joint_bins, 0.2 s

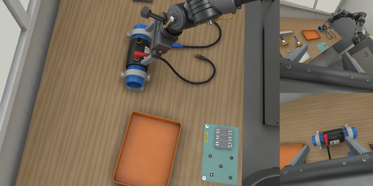R joints 20 114 -47 94 -38 6 -56, 361 -783 199, 41 -26 -87, -54 -84 0, 110. L joints 75 37 -31 130 -64 21 -59, 392 52 423, -8 -93 -36, -96 -3 29, 110. Torso joints 766. Camera 604 -305 1172, -14 -33 -93, -90 44 -2

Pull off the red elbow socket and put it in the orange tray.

128 128 127 128 129 128 128 255 128 128 128 128 128 128 128 255 128
